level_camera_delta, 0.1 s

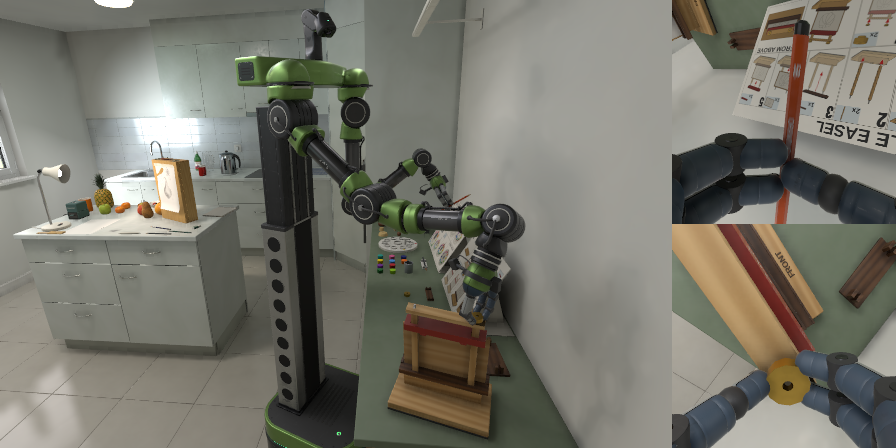R 317 495 764, 9 97 21, 79 -20 58, 15, tips 0 -17 144, 12 16 146, -12 16 146. L 453 424 1455, 30 69 -66, 51 47 72, 0, tips 0 7 128, 12 -7 130, -12 -7 130. Base. Camera 1618, -1 32 95, 100 3 0

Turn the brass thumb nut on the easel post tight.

R500499499500501500485t500527486i500477489m500475488 L500500500t500492498i500518482m500518482 B500500500
